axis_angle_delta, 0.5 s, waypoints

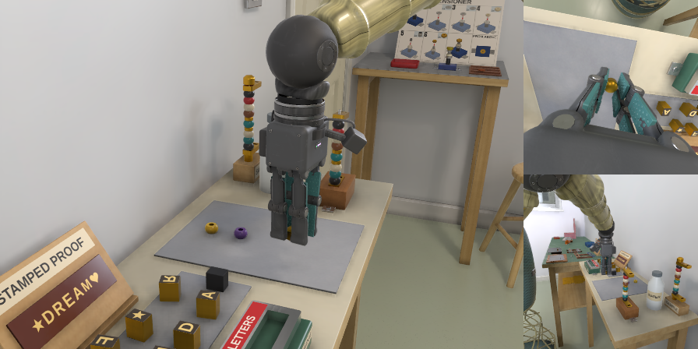R 584 -101 67, 0 1 -100, 2 100 1, 18. Camera 327 519 399, 41 -83 -36, -89 -45 2

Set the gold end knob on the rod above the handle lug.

position: 1.3 -8.2 6.7; rotation: 0.00 -0.02 1.00 31.7; gripper: 1.0
